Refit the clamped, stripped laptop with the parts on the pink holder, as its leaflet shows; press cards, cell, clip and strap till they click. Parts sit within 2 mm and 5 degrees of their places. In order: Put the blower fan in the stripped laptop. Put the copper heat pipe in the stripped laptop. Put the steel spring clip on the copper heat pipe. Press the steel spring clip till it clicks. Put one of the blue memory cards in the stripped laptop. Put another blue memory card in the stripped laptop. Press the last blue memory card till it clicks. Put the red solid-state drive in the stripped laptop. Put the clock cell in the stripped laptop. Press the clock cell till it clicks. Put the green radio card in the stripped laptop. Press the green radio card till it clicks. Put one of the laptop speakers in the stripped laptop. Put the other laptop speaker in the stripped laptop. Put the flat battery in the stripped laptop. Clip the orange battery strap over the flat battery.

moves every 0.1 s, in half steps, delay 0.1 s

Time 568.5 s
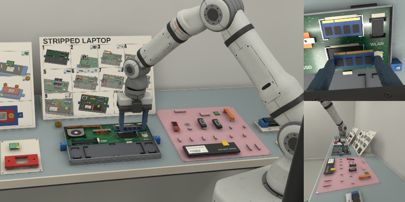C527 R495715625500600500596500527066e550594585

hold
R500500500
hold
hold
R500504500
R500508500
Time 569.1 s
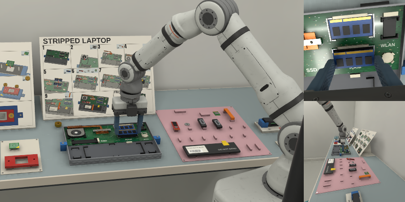C527 R493718624500600500596500527066e548597585

R499514502
R500514500
R502510501
hold
hold
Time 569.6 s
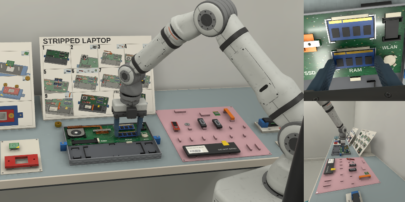C527 R493720625500600500596500527066e547598586

R500502500500500500510
R500500500500500500505
R500498500
hold
hold
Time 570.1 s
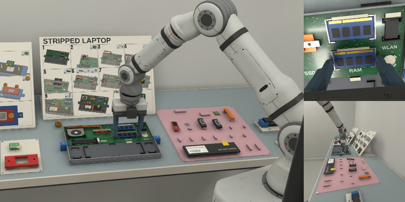C527 R493720625500600500596500527071e547598586

hold
R499496504
R497492509
R499492508
hold
R500498500
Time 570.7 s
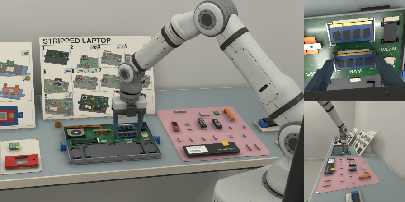C527 R493719626500600500596500527071e548598586

R500500500500500500479
R500500500
hold
hold
hold
hold
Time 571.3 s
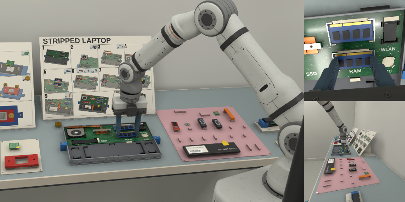C527 R493719626500600500596500527050e548598586

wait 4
R500500500
R500508500
R500516500
R500520500
R500524500
hold
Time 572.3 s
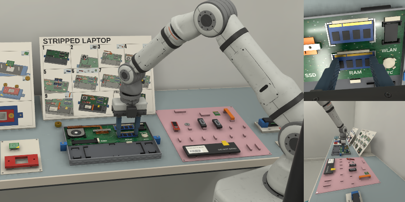C527 R493720626500600500596500527050e547599587

R500524500
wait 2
R500496500
R507470504498500499480
R533448522496502499500
R562440540494506500500
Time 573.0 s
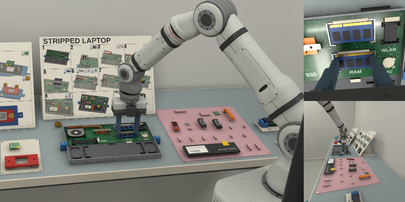C527 R493718626500600500596500527050e548597586

R583460554492508499500
R593482562491510497500
R597496563491510497500
R598506565491510497500
R595514562491508497500
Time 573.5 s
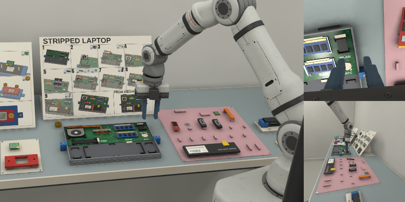C527 R514709640501600493598500520030e561591593

R590518558491508497500
R572516548493508496500
R552512535495506496500
R526506517
R509502505
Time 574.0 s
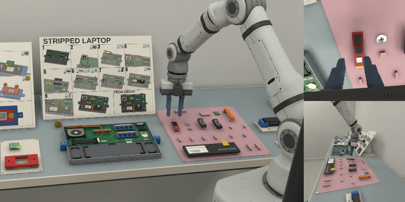C527 R535713654503599484599499512030e571595605

hold
hold
R501516498499500502500
R502534494
R502540494
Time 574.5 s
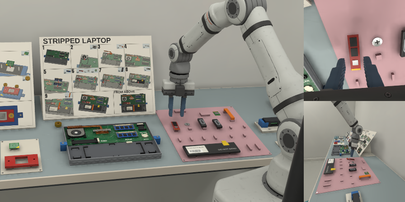C527 R535714654503599485599499513030e570595605

R500532494501500503500
R499524496
R501520496
R501512498
R501504498
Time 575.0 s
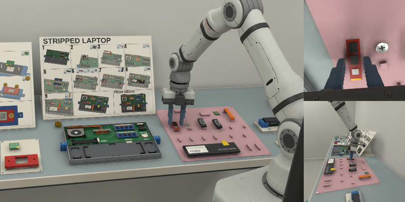C527 R535723653501599485599500512030e569598607

hold
R500500500500500500470
R500500500
hold
hold
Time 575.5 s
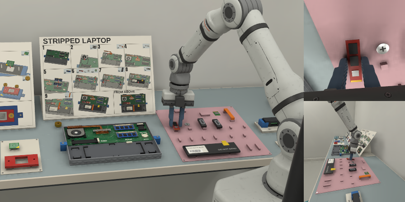C527 R535723652502599485599500513022e569599608

hold
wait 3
R500476500
R494452498500498500500
R471442486501482503500
R444450472502464505500
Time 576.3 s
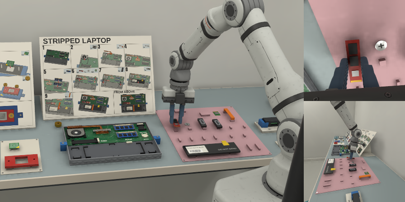C527 R535719652501599485599500513021e570596606

R423466459504450508500
R413478451504442508500
R408486447504440508500
R406490448504438508500
R406494448506438508500
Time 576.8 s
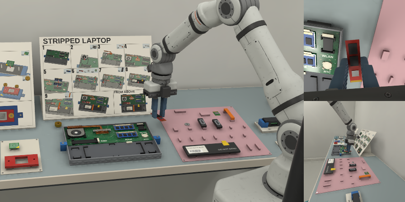C527 R516710642502599489584505554021e562593596

R408496449506438508500
R406498447504438508500
R406502448504438506500
R408508449505438504500
R408510447505438504500
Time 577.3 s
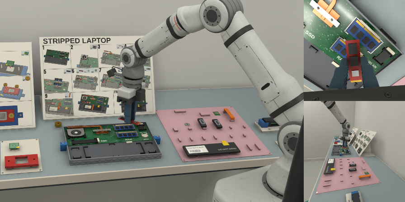C527 R491709629501600494542505591021e550596587

R408512447505438504500
R408514449505440504500
R411520450505442504500
R418522455503446503500
R440526467504466501500
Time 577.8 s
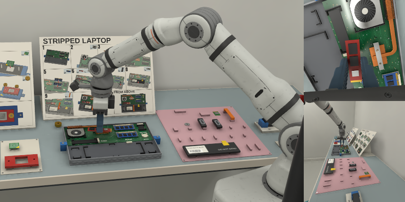C527 R467713615501600499487501599021e537606580

R461526478502488501500
R482516490
R495506496
hold
hold
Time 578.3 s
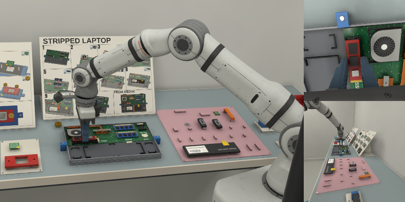C527 R458718610500600500473500596021e531613577

R500504500
R501508503
R501514503
R500518500
R500520500
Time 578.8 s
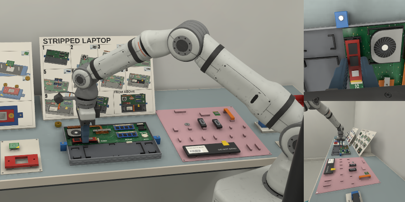C527 R458719610500600500473500596021e530614578

R500520500
R500522500
R500518500
R501508498
R500498500
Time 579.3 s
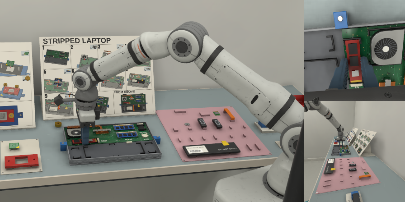C527 R458721610500600501473499596021e530615578

R500494500
hold
hold
R500496500498500499510
R500498500498500499505
hold
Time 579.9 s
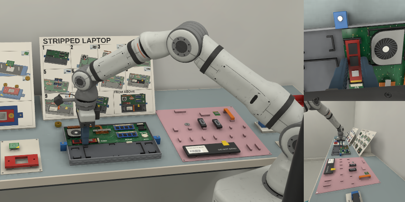C527 R458721611500600500473500596023e530615578

R503502499500500500500
hold
R500496500
R502474501
R513450506
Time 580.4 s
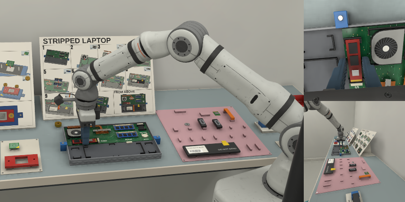C527 R458720610500600500473500596026e530614578

R545446524
R575458541500498500503
R594474553
R599484555500498500500
R602490554
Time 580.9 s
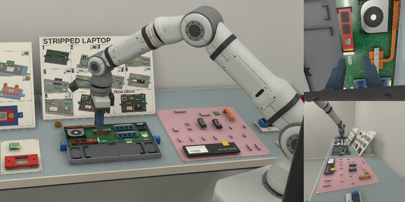C527 R471710618500600500472500596029e540602580

R601490556501498498500
R601492556501498498500
R601496556500498500500
R602498554500498500500
R601500556
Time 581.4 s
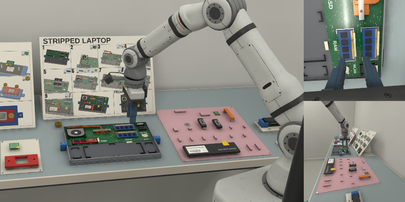C527 R498708632500600500470500595029e554592587

R601504556501498498500
R601508556
R602510554501498498500
R602512554500498500500
R599512555500498500500
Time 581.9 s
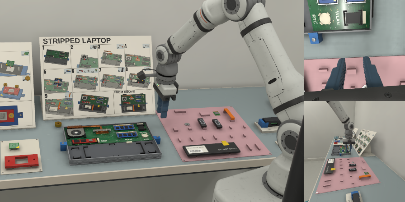C527 R524709647500600500469500595029e567588594

R594512553501498498500
R575510541501498498500
R554508527
R529504514
hold
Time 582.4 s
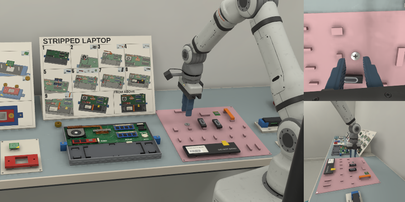C527 R546712658500600500467500594029e577588602

hold
hold
R498520499
R498540499
R500548500
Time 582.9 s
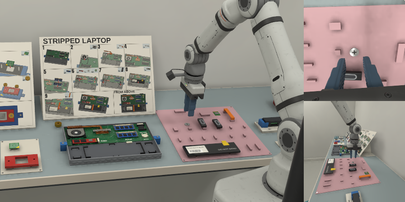C527 R547714659500600500467500594029e578589603

R500542500
R501534498
R500526500
R500514500500498500500
hold
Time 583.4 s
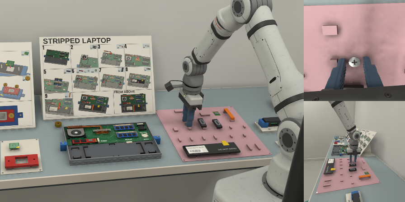C527 R546724659500600500467500594029e575595607

hold
R500500500500500500471
hold
hold
hold
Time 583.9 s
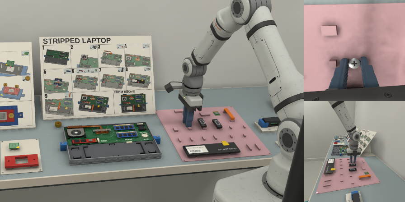C527 R546725659500600500466500594019e575595608

hold
hold
R500470500
R493444496
R469434474500502500500
R442446453500504500500
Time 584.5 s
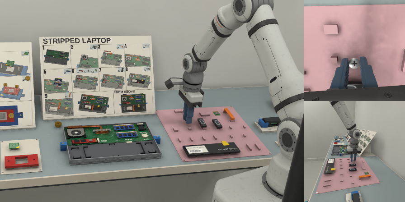C527 R546719659500600500466500594018e576592605

R420462437500504500500
R412478430500504500500
R409494426500504500500
R409504426498504499500
R413514428497504501500
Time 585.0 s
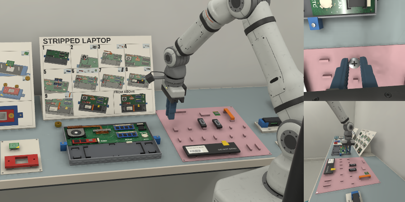C527 R527711643501600501470500595018e568587593

R417522433499504502500
R437528449
R460530467
R482522485
hold
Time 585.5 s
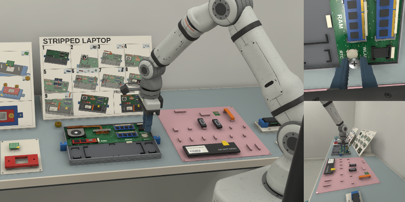C527 R508717628500600500472500596018e556591587

hold
hold
hold
hold
R503506499
R503512499
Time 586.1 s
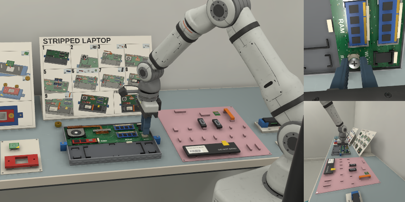C527 R508718628500600500472500596018e556591588

R501516498
R501516498
R501510498
hold
hold
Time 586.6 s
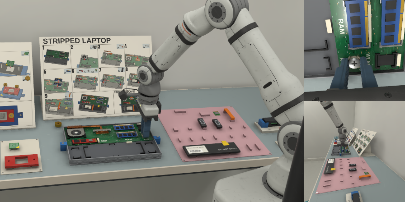C527 R508720628500600500472500596018e555593588

R500502500500500500510
R500500500500500500505
hold
hold
hold
R500498500
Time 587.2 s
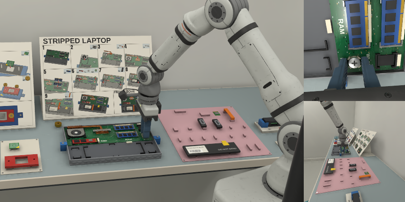C527 R508720628500600500472500596023e555593588

R500494500
R502490501
hold
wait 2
R498500499500500500477
hold
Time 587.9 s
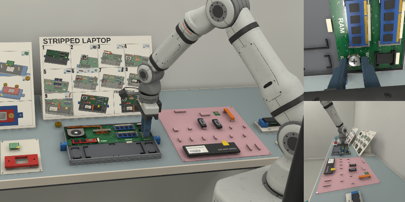C527 R508719628500600500472500596023e555592588

R500498500
hold
hold
hold
hold
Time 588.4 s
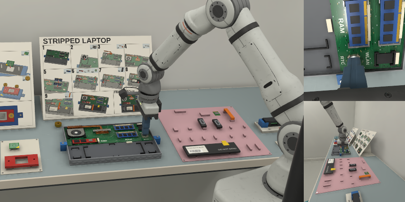C527 R508719628500600500472500596000e555592588

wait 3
R501504498
R501512498
R500520500
R500522500
R500524500
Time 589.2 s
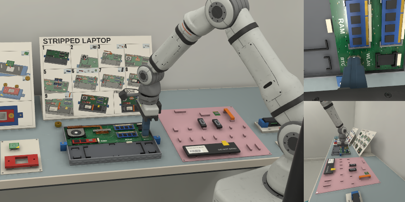C527 R508720628500600500472500596000e555593588

R500526500
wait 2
R500500500
R503476503498502499530
R523450519500514500500
R546438537500530500500
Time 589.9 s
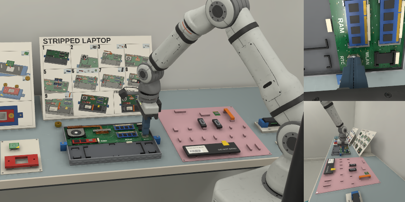C527 R508718628500600500474500596004e556592588

R566456554500542500500
R575478566500550500500
R582488570500554500500
R583488571500554500500
R582492570501554498500
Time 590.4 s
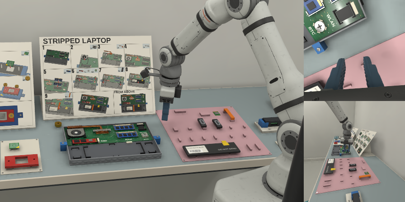C527 R527709643500600500515500599030e568586592

R582494570501554498500
R582498570500554500500
R584502569500554500500
R582506568501554498500
R582508570501552498500
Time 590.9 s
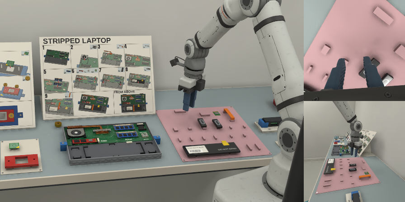C527 R548708662500600499560501580030e579587601

R582510570502552501500
R582514568502554501500
R580514568500552500500
R575514564501548498500
R561510551501540498500
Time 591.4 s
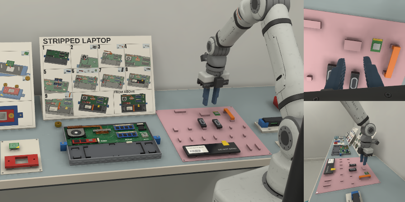C527 R569711680499600499590501544030e589593611

R541506533500528500500
R520502515500514500500
R506502506
hold
hold
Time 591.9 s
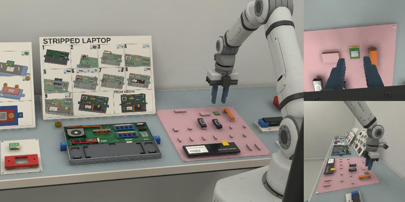C527 R577713686500600500596500528030e594596616

R501518498
R501538498
R501548498
R501542498
R501532498
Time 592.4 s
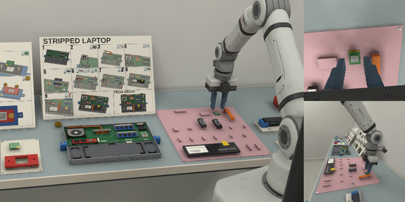C527 R577720686500600500596500528030e593600619

R501524498
R500512500
R500504500
hold
R500500500500500500470
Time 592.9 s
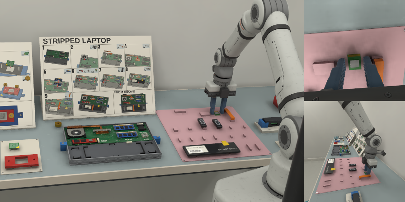C527 R577724686500600500596500528030e592602621

hold
hold
hold
hold
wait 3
R500472500
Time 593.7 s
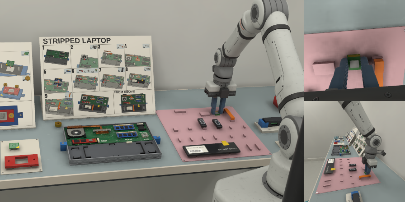C527 R577724686500600500596500528021e592602621

R495446496
R467436480
R437446461
R415462447
R406476440
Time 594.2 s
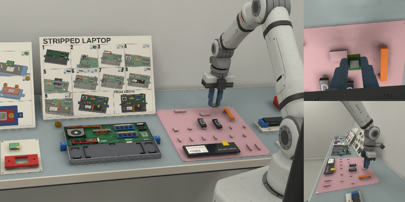C527 R570713682500600500596500528021e590595614

R403486439
R401490438
R401494438
R403498437
R403502439
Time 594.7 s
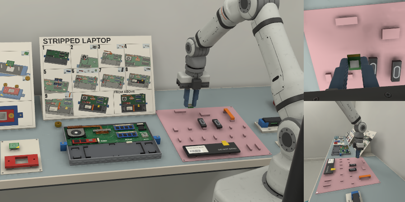C527 R545709666500600500596500528021e578591604

R403506439
R403510439
R403514439
R404518440
R411522444
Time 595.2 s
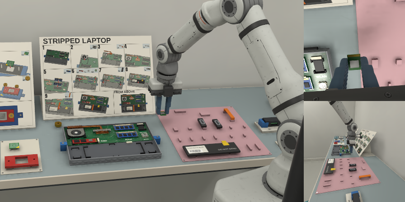C527 R520711650500600500596500528021e564592597

R433526456
R457528472
R481520487
hold
hold
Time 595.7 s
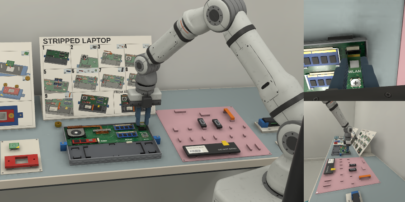C527 R504718641500600500596500528021e555597594

hold
hold
R500504500
R499508502
R499514502
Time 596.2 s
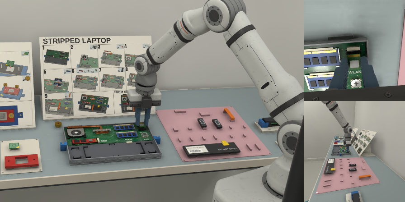C527 R504718641500600500596500528021e555597594

R502516501
hold
hold
R500502500498500499510
R500500500498500499504
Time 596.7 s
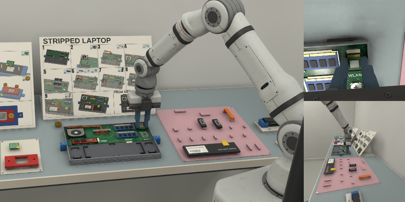C527 R504720641500600500596500528021e554599595

R500498500
hold
hold
hold
R500496500
R500492500
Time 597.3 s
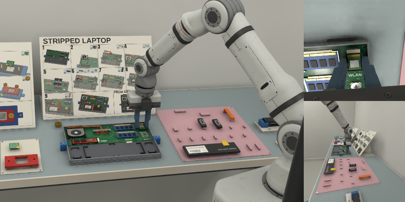C527 R504720641500600499596500528025e554599595

R500492500
hold
hold
R500500500500500500475
hold
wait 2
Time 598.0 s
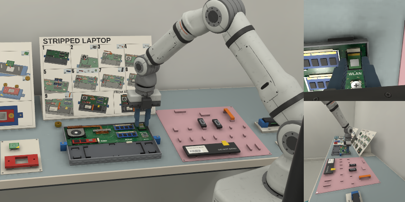C527 R504719641500600499596500528020e554598595

hold
hold
hold
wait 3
R501504498
R501512498
